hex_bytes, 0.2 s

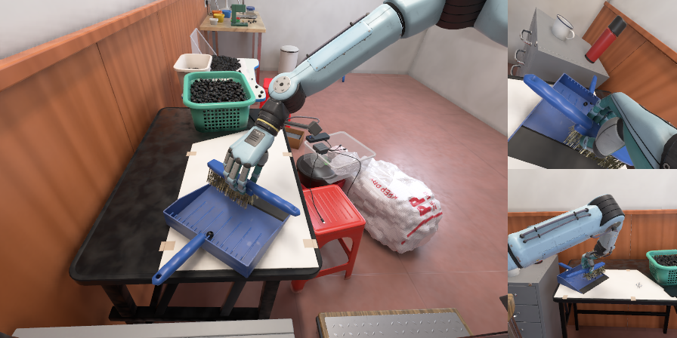R -2 405 426, -15 98 -9, -61 -17 -77, 30, tips 16 21 124, 22 67 126, 4 67 125, -12 67 122, -27 63 109. Camera 497, 3 64 77, 100 -4 0

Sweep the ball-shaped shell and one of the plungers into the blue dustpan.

6CA5EF7BB8227BD9A2D5D800800800800800800800800800800800800800800800
